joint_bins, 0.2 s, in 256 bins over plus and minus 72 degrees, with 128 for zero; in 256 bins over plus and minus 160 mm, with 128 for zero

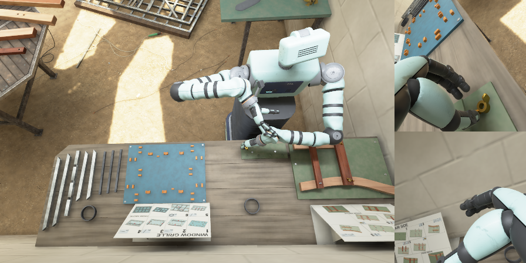R joints 75 90 -16 138 -114 66 -70, 376 -117 1336, 23 91 -34, 97 -25 -1, 81, tips 13 -10 103, 18 89 104, 3 90 105. L joints 76 18 -77 103 74 -64 41, 337 -153 900, -1 1 -100, -18 98 1, 25, tips 12 -21 104, 20 -59 105, 5 -58 105. Torso joints 263. Base. Camera 707 -390 2136, -36 -4 -93, 1 100 -5

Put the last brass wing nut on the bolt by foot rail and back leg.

128 128 128 128 128 128 128 255 128 128 128 128 128 128 128 128 128 126 127 127 126 125 129 126 80 128 128 128 128 128 128 128 128 128 128 128 128 128
